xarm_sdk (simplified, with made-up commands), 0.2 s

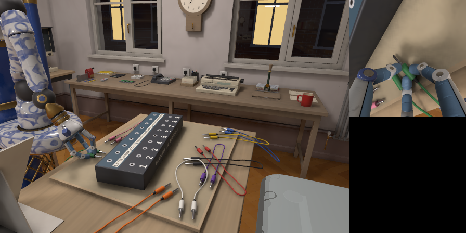R 445 -42 28, 52 21 -83, -76 -32 -56, 15, tips 0 -21 147, 12 4 145, -12 5 145. Base. Camera 1095 -556 478, -45 82 -36, 87 49 1
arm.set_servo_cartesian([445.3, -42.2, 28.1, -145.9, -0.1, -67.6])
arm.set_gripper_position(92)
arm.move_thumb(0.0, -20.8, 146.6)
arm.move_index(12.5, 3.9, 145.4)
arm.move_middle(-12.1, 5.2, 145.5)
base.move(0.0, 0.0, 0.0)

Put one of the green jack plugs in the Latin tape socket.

arm.set_gripper_position(4)
arm.move_thumb(0.0, -20.5, 146.2)
arm.move_index(0.5, 3.2, 140.0)
arm.move_middle(-0.4, 3.2, 140.4)
